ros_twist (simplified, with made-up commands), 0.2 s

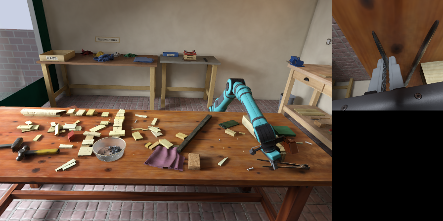R 1035 86 808, 2 45 -89, -99 -12 -8, 7. Base. Camera 1915 -518 1543, -90 1 -44, 0 100 4

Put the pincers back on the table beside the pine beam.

twist: {linear: {x: 0.002, y: 0.026, z: -0.043}, angular: {x: 0.00, y: 0.00, z: 0.00}}
gripper: {position: 0.000}
cmd_vel: {linear: {x: 0.000, y: 0.000}, angular: {z: 0.00}}
